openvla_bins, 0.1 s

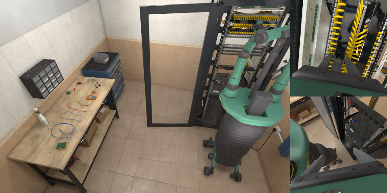R 1406 -220 1795, -44 47 76, 50 -57 65, 110. L 1176 -798 1751, 22 -65 72, 5 75 66, 51. Base. Camera 2442, -5 -74 -67

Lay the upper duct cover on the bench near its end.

128 128 128 128 128 128 255 128 128 128 128 129 127 25 128 128 128
